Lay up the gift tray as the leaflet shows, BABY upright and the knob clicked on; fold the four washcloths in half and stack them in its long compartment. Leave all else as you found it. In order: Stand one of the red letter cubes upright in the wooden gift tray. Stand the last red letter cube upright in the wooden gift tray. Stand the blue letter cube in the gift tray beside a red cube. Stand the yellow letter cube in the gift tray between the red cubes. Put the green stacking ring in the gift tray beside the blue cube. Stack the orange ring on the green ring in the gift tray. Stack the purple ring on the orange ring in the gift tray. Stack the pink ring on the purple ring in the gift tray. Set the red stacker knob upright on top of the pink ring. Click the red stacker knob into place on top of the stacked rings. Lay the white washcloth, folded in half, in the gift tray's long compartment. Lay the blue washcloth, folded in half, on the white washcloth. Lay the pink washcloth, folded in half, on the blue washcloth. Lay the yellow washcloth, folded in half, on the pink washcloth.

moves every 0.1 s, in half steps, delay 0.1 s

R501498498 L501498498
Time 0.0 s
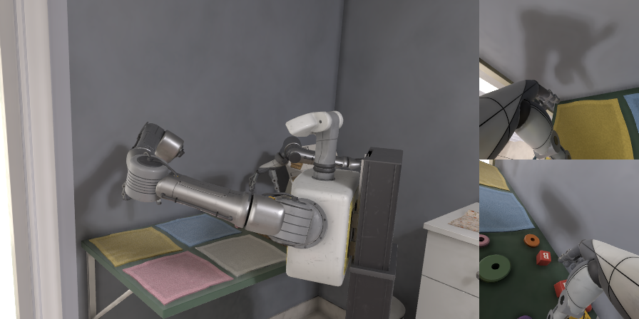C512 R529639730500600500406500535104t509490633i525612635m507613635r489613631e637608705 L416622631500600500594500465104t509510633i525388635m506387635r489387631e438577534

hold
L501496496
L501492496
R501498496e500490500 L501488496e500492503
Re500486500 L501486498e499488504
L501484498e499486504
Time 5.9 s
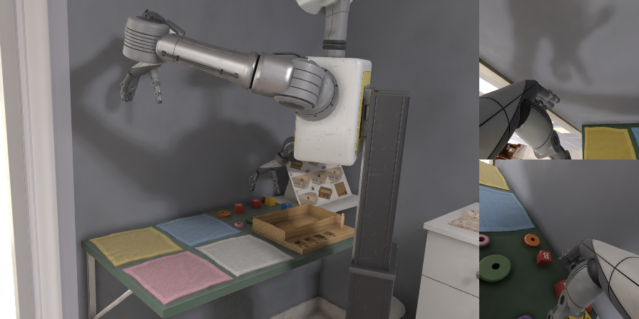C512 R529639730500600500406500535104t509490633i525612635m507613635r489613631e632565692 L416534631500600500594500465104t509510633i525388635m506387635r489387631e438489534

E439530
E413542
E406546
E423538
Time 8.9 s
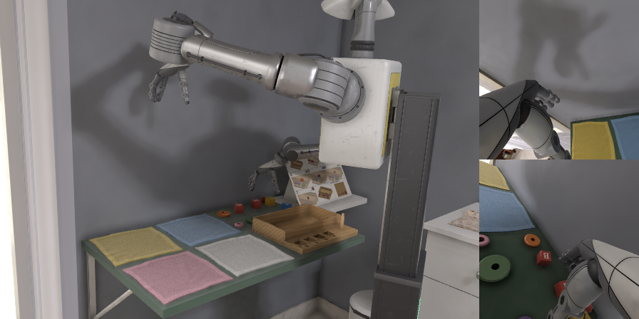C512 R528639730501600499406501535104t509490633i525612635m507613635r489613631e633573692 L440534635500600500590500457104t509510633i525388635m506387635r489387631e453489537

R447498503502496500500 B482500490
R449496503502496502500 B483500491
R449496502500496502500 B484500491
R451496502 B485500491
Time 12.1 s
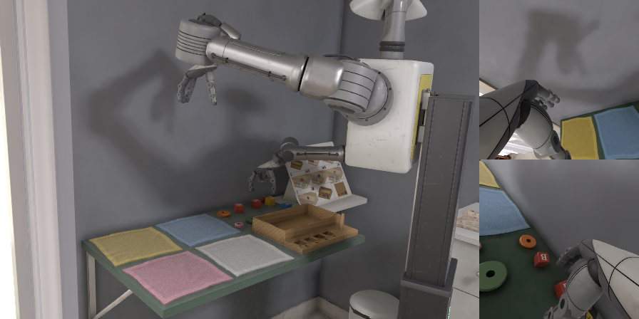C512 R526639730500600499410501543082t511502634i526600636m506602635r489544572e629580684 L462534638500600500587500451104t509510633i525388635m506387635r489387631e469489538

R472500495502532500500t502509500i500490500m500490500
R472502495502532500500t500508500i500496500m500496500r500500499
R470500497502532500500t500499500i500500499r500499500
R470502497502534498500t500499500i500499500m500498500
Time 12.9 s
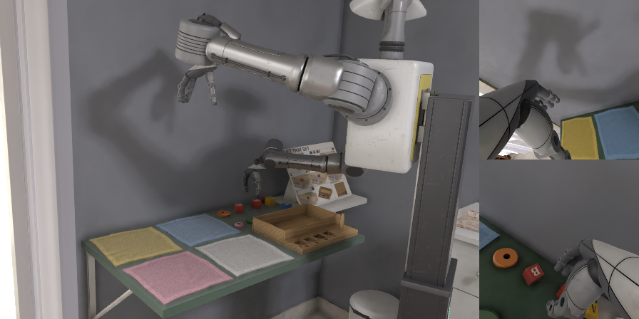C512 R514641730500600499440501580056t513515634i526587635m506587635r489544571e611590674 L462534638500600500587500451104t509510633i525388635m506387635r489387631e469489538

R470506499502532498500
R470508499502534500500
R472510497502532500500m499500500
R472512497502530500500
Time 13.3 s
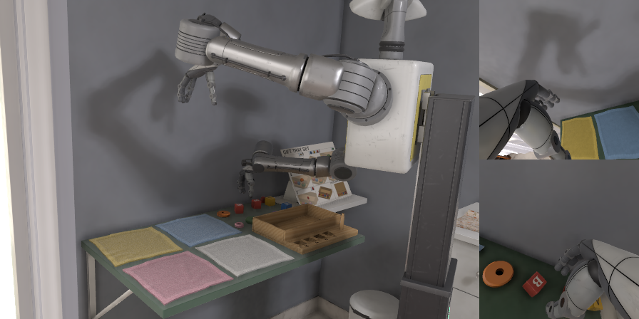C512 R508643730500600499458501591057t513514634i526588635m507588635r489544572e599592669 L462534638500600500587500451104t509510633i525388635m506387635r489387631e469489538

R474512497502526500500
R480514498502522498500
R486514497502516498500
R488514497502510500500
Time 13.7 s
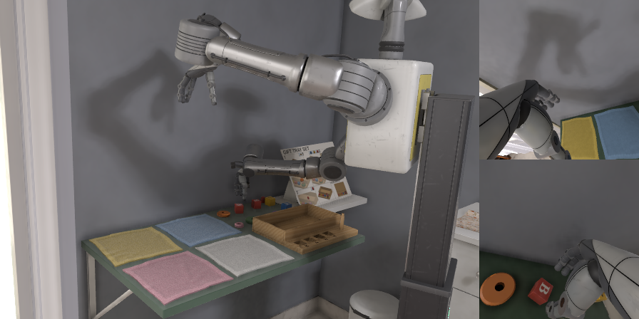C512 R502646730500600500477501597057t513514634i526588635m506588635r489544572e589591665 L462534638500600500587500451104t509510633i525388635m506387635r489387631e469489538

R494508497502506500500
R498502498
hold
hold
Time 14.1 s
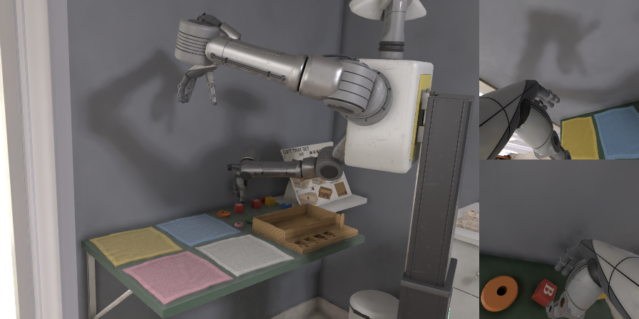C512 R501648730500600500481500598057t513514634i526588635m506588635r489544572e585591664 L462534638500600500587500451104t509510633i525388635m506387635r489387631e469489538

hold
hold
R502496496
R503494494
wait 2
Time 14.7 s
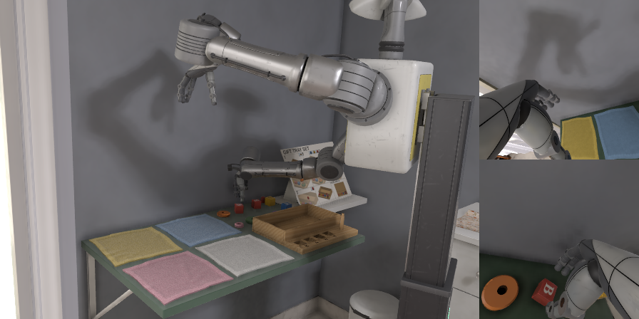C512 R501648730500600500481500598057t513514634i526588635m506588635r489544572e585591663 L462534638500600500587500451104t509510633i525388635m506387635r489387631e469489538

hold
R500502498
R502506498
R502514498
R502518498
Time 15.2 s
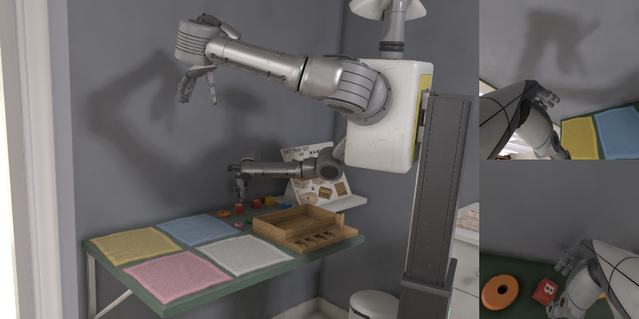C512 R501649730500600500481500598057t513514634i526588635m506588635r489544572e585591663 L462534638500600500587500451104t509510633i525388635m506387635r489387631e469489538

R500522498
R502524498
R502524498
R502520498
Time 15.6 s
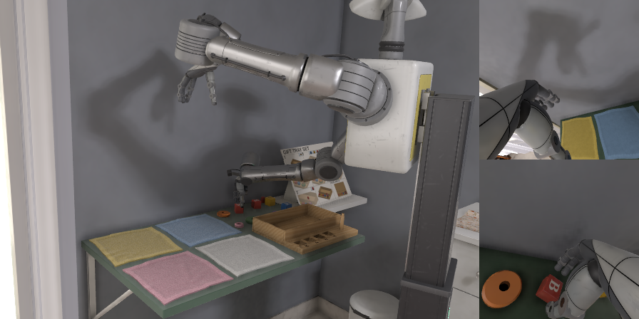C512 R501655730500600500481500598057t513514634i526588635m506588635r489544572e584591662 L462534638500600500587500451104t509510633i525388635m506387635r489387631e469489538

R502514498
R502508498
hold
hold
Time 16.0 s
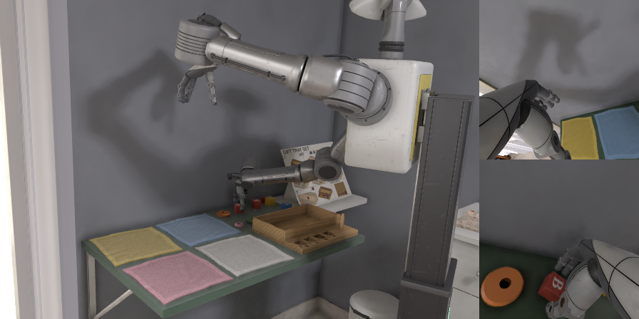C512 R501658730500600500481500598057t513514634i526588635m506588635r489544572e583591662 L462534638500600500587500451104t509510633i525388635m506387635r489387631e469489538

hold
Rt501504500i500496500m500497500
Rt501505500i500495500m500495500
Ri500495500
Rt501504500i500495500m500495500
Rt501504500i500495500m500495500
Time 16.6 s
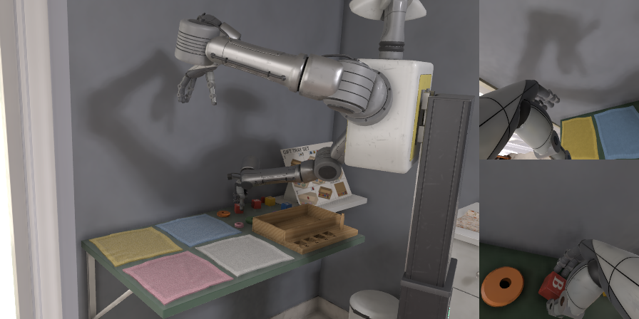C512 R501658730500600500481500598049t513518634i526583635m506584635r489544572e583591662 L462534638500600500587500451104t509510633i525388635m506387635r489387631e469489538

Ri500495500m500495500
Rt501503500i500495500m500495500
Rt501503500i500495500m500495500
Rt501503500i500495500m500495500
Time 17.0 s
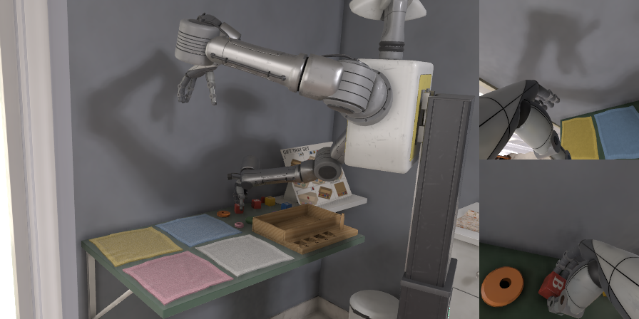C512 R501658730500600500481500598038t514523634i526576635m506577635r489544572e583591662 L462534638500600500587500451104t509510633i525388635m506387635r489387631e469489538

Rt501503500i500495500m500495500
Rt500499500i499500500m500495500
Rt500504499i500498499m500499499
Rt501512498i499495499m500497498r500500497
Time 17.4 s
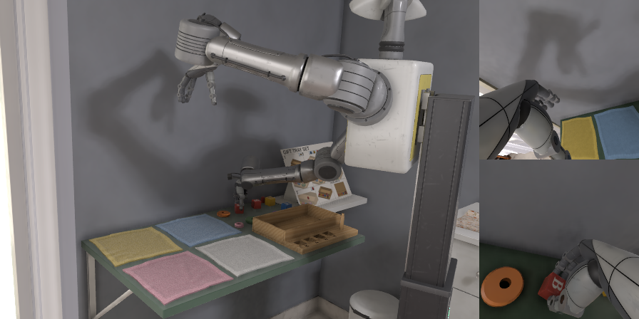C512 R501658730500600500481500598034t514523634i525573636m506573636r489544572e583591662 L462534638500600500587500451104t509510633i525388635m506387635r489387631e469489538

Rt502521496i499491498m500494497
Rt502520495i499491498m500492497r500500497
Rt501520495i499489497m500490497r500500497
Rt501519495r500500497
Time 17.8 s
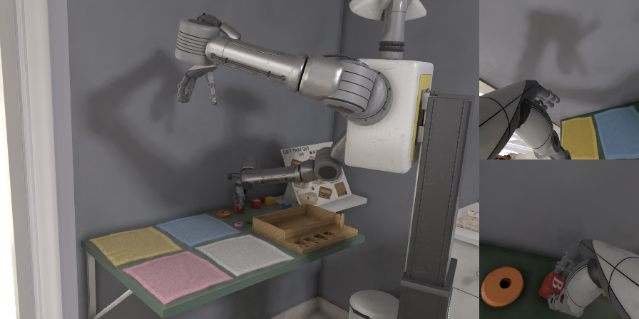C512 R501658730500600500481500598031t515526634i525573635m507573635r489544568e583591662 L462534638500600500587500451104t509510633i525388635m506387635r489387631e469489538

Rt501519495r500500497
Rt501519495r500501497
R500490496t501519495r500501497
R500478496t501519495r500501497
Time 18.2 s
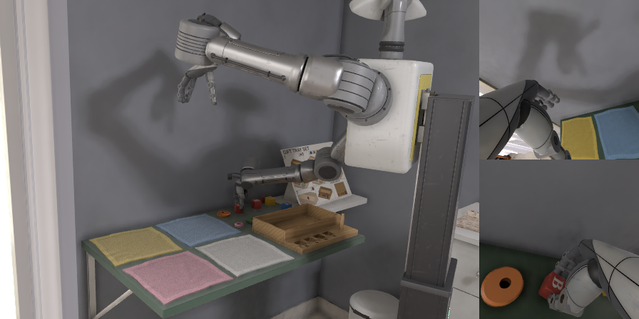C512 R501658730500600500481500598031t515526634i526573635m507573635r489544564e583591662 L462534638500600500587500451104t509510633i525388635m506387635r489387631e469489538

R503460494500498500500t501519495r500501497
R507444491500494500500t501519495e520498516
R512430481500486500500t501519495r500501498
R517422470498476500500t501519495r500501499
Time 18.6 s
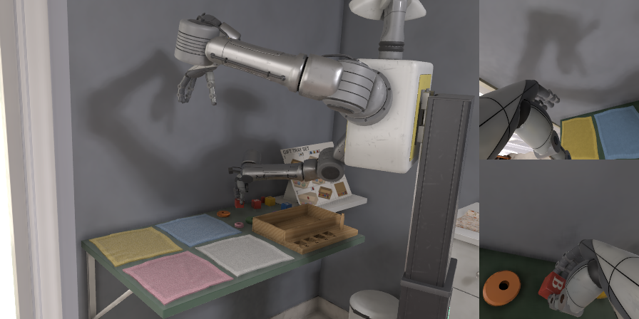C512 R502649729500600501478499598031t515526634i526573635m507573635r489545561e586592663 L462534638500600500587500451104t509510633i525388635m506387635r489387631e469489538

R523426458498470500500t502519495
R525442454498466500500t502519495
R527458453500464500500t502519495
R527468451500462500500t502519495
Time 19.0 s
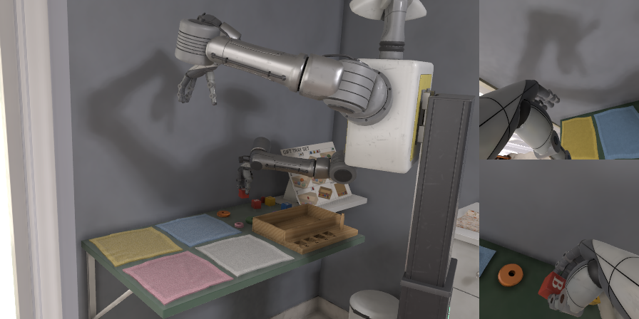C512 R506636721500600500458500591031t515526634i526573635m507573635r489546560e599594665 L462534638500600500587500451104t509510633i525388635m506387635r489387631e469489538

R530474449498462498500t502519495
R532480447498464498500t502519495
R532484445498464500500t502519495e557496514
R532486445498464500500t502519495
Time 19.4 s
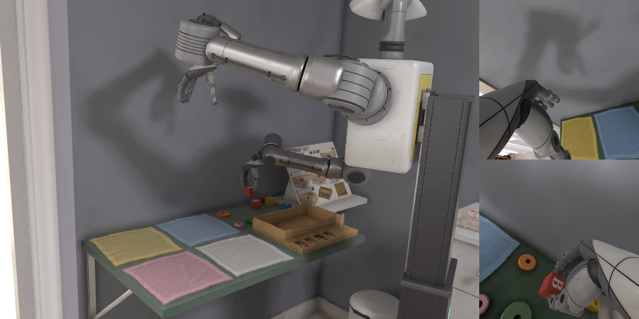C512 R512632711500600501436500577031t515526634i526573635m507573635r489546560e611595667 L462534638500600500587500451104t509510633i525388635m506387635r489387631e469489538

R532488445498462500500t502519495
R532490443498462500500t502519495
R532492443498464500500t502519495
R532494443498464500500t502519495
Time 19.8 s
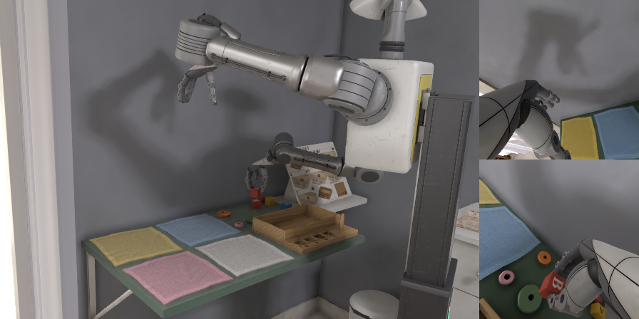C512 R519630700500600501418500558031t515526634i526573635m507573635r489546560e624594669 L462534638500600500587500451104t509510633i525388635m506387635r489387631e469489538

R534496441498464500500t502519495
R534496441500462500500t502519495
R534496441500462500500t502519495
R534496443498464500500t502519495
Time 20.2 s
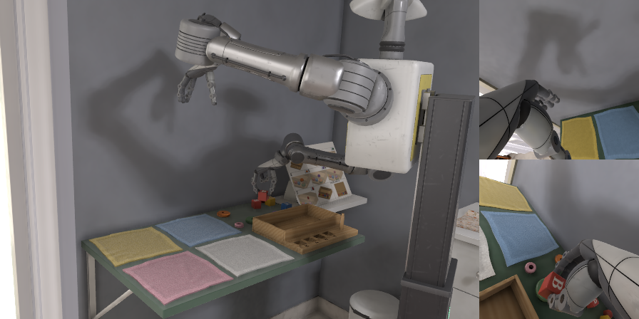C512 R525629690500600501408500538031t515526634i526573635m507573635r489546560e635592671 L462534638500600500587500451104t509510633i525388635m506387635r489387631e469489538

R534498441498464500500t502519495
R534498441498464500500t502519495
R535500439498464500500t502519495
R534500441498464500500t502519495
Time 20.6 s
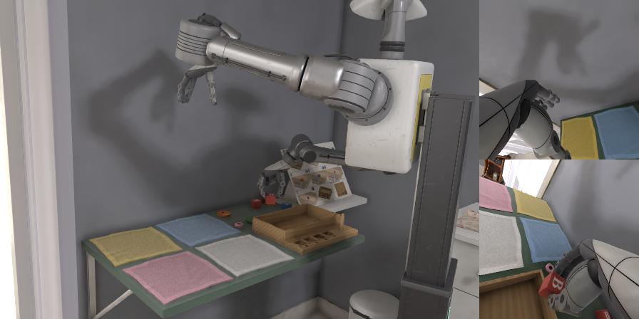C512 R532629677500600501401500511031t515526634i526573635m507573635r489546560e644587673 L462534638500600500587500451104t509510633i525388635m506387635r489387631e469489538

R536502441498462500500t502519495
R537502440498462500500t502519495
R537502438498464500500t502519495
R537502438498464500500t502519495
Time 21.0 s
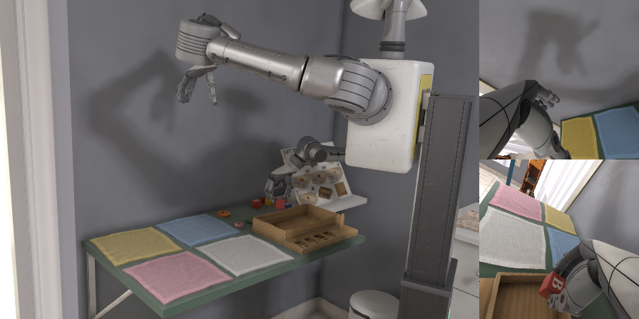C512 R539629667500600501401500488031t515526634i526573635m507573635r489546560e651581677 L462534638500600500587500451104t509510633i525388635m506387635r489387631e469489538

R537504438498464500500t502519495
R539506436498464500500t502519495
R541510432498462500500t502519495
R544514430498462500500t502519495
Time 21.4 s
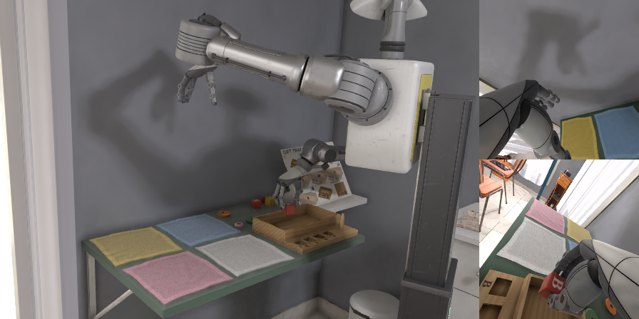C512 R547630653500600501408500460031t515526634i526573635m507573635r489546560e655576679 L462534638500600500587500451104t509510633i525388635m506387635r489387631e469489538

R542524430500466500500t502519495
R541536434500470498500t502519495
R534546445498476500500t502519495
R524550462498484500500t502519495
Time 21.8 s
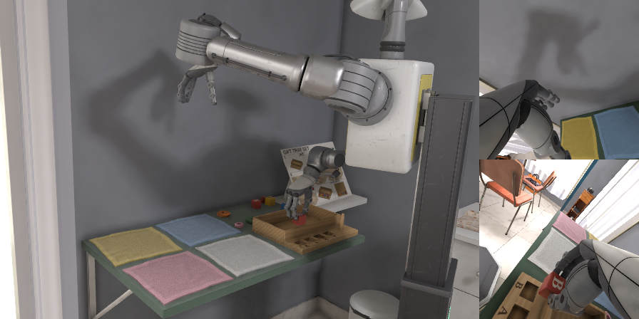C512 R555636640500600501420500440031t515526634i526573635m507573635r489546560e657575679 L462534638500600500587500451104t509510633i525388635m506387635r489387631e469489538

R514546477500492500500t502519495
R507536489500496500500t502519495
R505522494t502519495
R502510498t502519495
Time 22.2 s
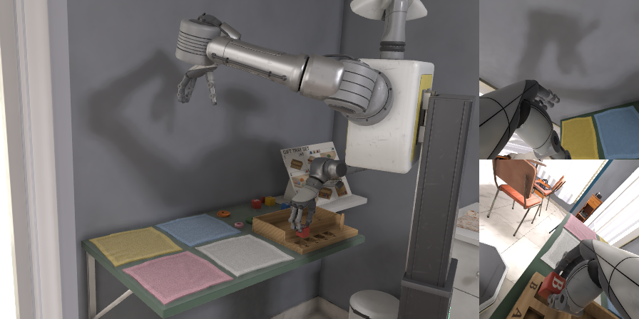C512 R558646636500600500424500435031t515526634i526573635m507573635r489546560e658577677 L462534638500600500587500451104t509510633i525388635m506387635r489387631e469489539

Rt502519495
R500498498t502519495
Rt502519495
hold
R498502498
R496504500
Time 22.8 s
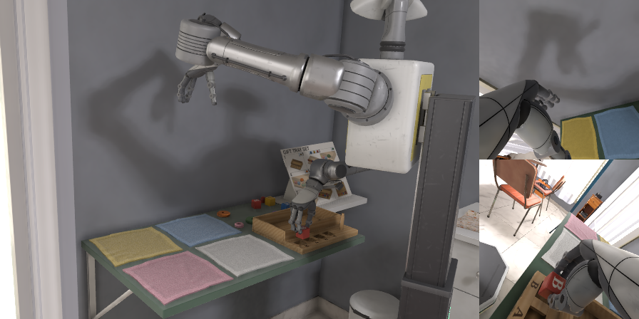C512 R558646636500600500424500435031t515526634i526573635m507573635r489546560e658578676 L462534638500600500587500451104t509510633i525388635m506387635r489387631e469489538

R496508500
R496510498500502500500
R496512498
R498512498
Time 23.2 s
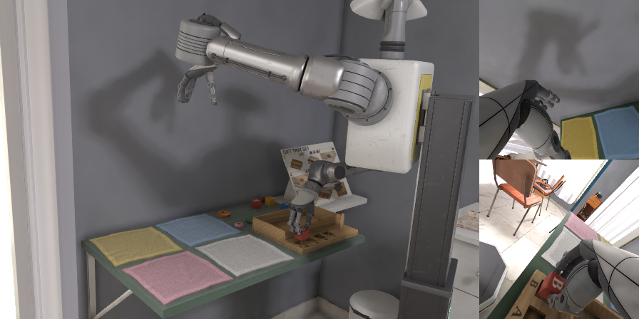C512 R557648636500600500424500435031t515526634i526573635m507573635r489546560e657579676 L462534638500600500587500451104t509510633i525388635m506387635r489387631e469489538

R500510498
R500508498
R500506498
hold
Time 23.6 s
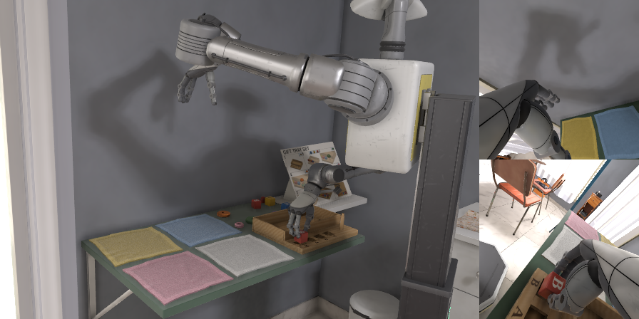C512 R557650636500600500423500436031t515526634i526573635m507573635r489546560e657580675 L462534638500600500587500451104t509510633i525388635m506387635r489387631e469489538

hold
hold
R500500498
R500502498
R500504496
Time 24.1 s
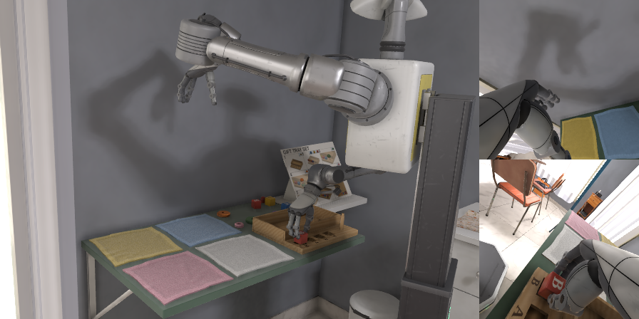C512 R557651636500600500423500436031t515526634i526573635m507573635r489546560e657580675 L462534638500600500587500451104t509510633i525388635m506387635r489387631e469489538

R500504496
R500504498
R500504498
R502506498
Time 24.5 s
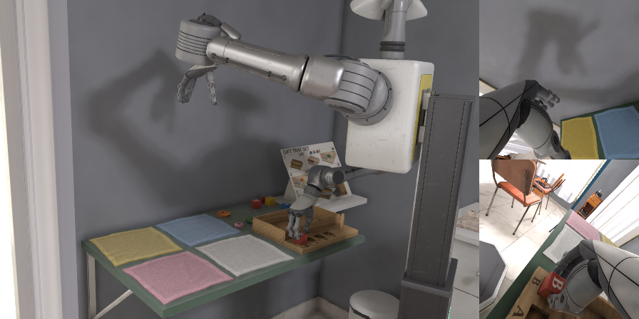C512 R556653636500600500423500436031t515526634i526573635m507573635r489546560e656580675 L462534638500600500587500451104t509510633i525388635m506387635r489387631e469489538

R502506496500502500500
R500504496
R500504498
R500504498
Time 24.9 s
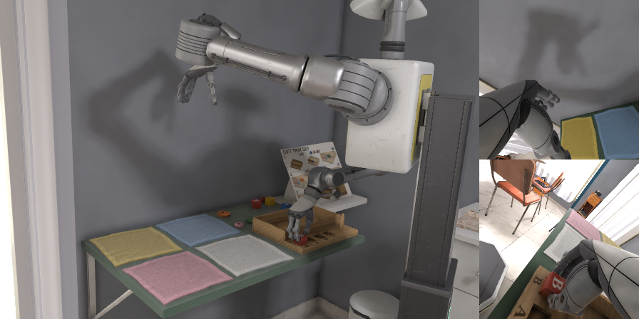C512 R557654636500600500423500437031t515526634i526573635m507573635r489546560e656581674 L462534638500600500587500451104t509510633i525388635m506387635r489387631e469489538

R500504498
R500504498
R502504498
R502504496
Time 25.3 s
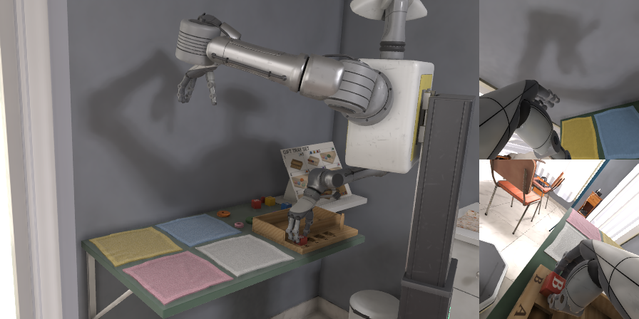C512 R557655636500600500423500437031t515526634i526573635m507573635r489546560e656582674 L462534638500600500587500451104t509510633i525388635m506387635r489387631e469489538

R500504496
R500504498
hold
R500498498
hold
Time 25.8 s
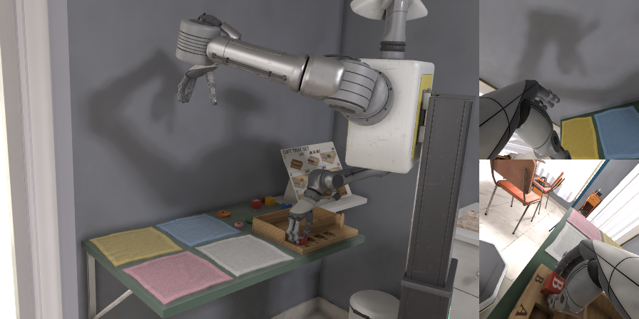C512 R557656636500600500423500437031t514526634i526572635m507573635r489546560e656582673 L462534637500600500587500451104t509510633i525388635m506387635r489387631e469489538

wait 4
Rt503518496i499490498m499492498
Rt501508499i499496499m500496499
Rt500499500i500501500m501500500
R502500498m500501500
Ri500501500
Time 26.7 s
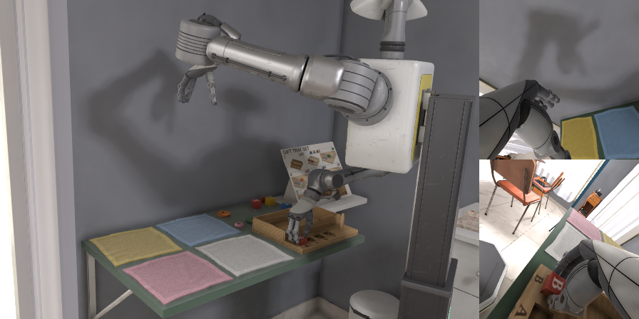C512 R556656636500600500423500437033t514524634i526573635m507574635r489546560e656582673 L462534638500600500587500451104t509510633i525388635m506387635r489387631e469489538

Rt500500499i500501500m500501500
Rt500499500i500502500m500502500
Rt499495500i500506500m500507500r500499502
Rt499494500i500507500m500508500r500499505
Rt499496500i500506500m500506500r500499506
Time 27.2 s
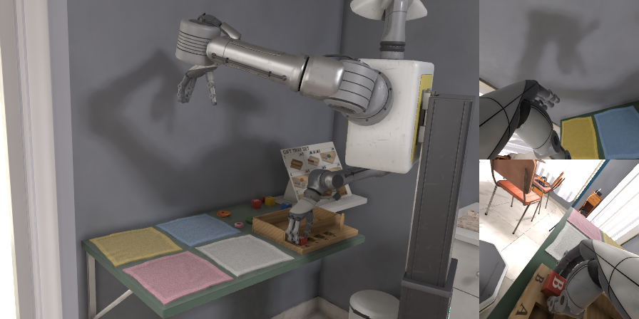C512 R557656636500600500423500437041t514521634i526578635m507579636r489546561e656582673 L462534638500600500587500451104t509510633i525388635m506387635r489387631e469489539

Rt500499500r500499506
Rr500499505
Rr500499505
Rr500499503
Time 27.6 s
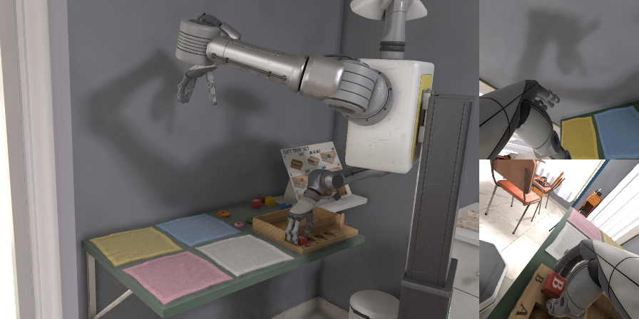C512 R557656636500600500423500437048t513519634i526582635m507583636r489544569e656582673 L462534638500600500587500451104t509510633i525388635m506387635r489387631e469489538

hold
hold
R500486498t500498500i500503500m500502500
R500470500t499495500i500505500m500505500
R497454508502500500500
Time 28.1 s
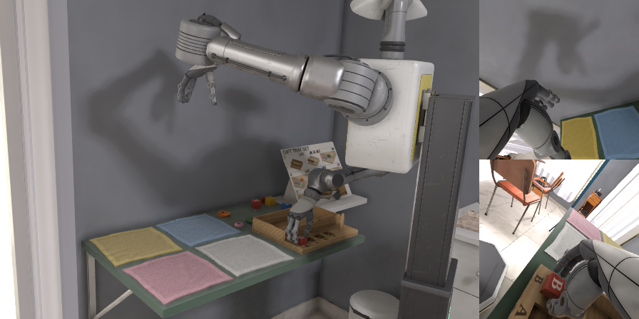C512 R557654636500600500423500437050t513518634i526584635m507584636r489543571e656582674 L462534638500600500587500451104t509510633i525388635m506387635r489387631e469489538

R494446519504502502500
R488442539506504505500t500499500
R482442558509506507500
R476452572511508507500
